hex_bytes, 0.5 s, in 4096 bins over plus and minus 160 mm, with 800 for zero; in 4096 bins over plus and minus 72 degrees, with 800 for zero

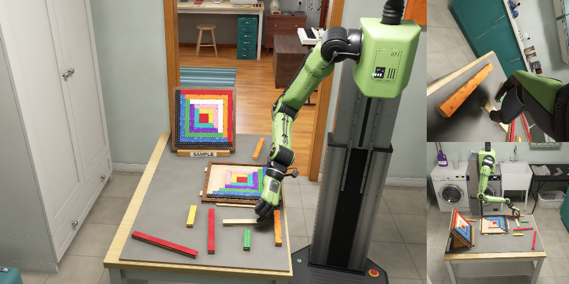R 161 892 1126, -49 87 0, 0 0 -100, 16, tips 15 25 124, 15 69 126, 6 44 74, -10 40 66. Base. Camera 946, 0 47 88, 100 0 0

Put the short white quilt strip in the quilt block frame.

8AD7EF9318048187FDD3D800800800800800800800800800800800800800800800
